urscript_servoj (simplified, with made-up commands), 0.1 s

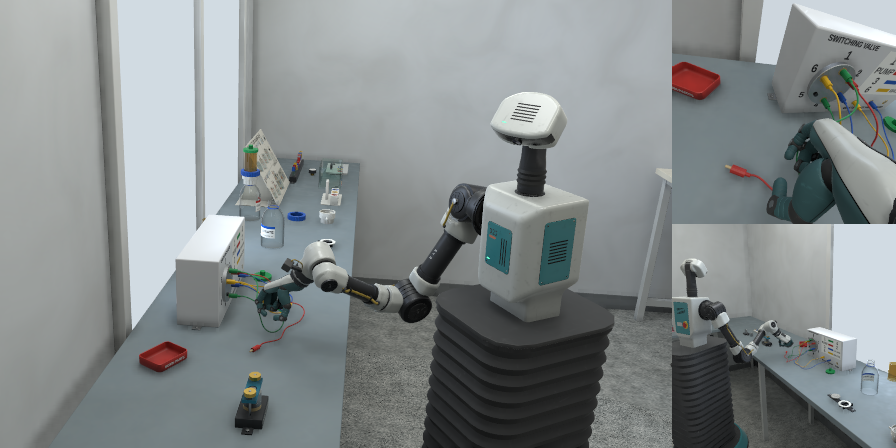R joints 15 18 108 -8 -90 69, 503 -377 67, 27 16 -95, 44 -90 -3, 14, tips 18 26 106, 18 67 107, 7 44 74, -10 40 66, -21 39 59. Torso joints 318. Base. Camera 1118 1148 896, -44 -84 -32, -89 45 5
servoj([0.2675, 0.3078, 1.8805, -0.1350, -1.5661, 1.2109])
rq_move(218)
set_thumb([0.018, 0.026, 0.106])
set_index([0.018, 0.067, 0.107])
set_middle([0.007, 0.044, 0.074])
set_ring([-0.010, 0.040, 0.066])
set_little([-0.021, 0.039, 0.059])
set_torso([0.318])
set_base([0.000, 0.000, 0.0000])

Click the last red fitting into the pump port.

servoj([0.2797, 0.3009, 1.8537, -0.1567, -1.5417, 1.1764])
rq_move(217)
set_middle([0.007, 0.044, 0.073])
set_ring([-0.010, 0.040, 0.065])
set_little([-0.021, 0.039, 0.060])
set_base([0.000, 0.000, 0.0002])
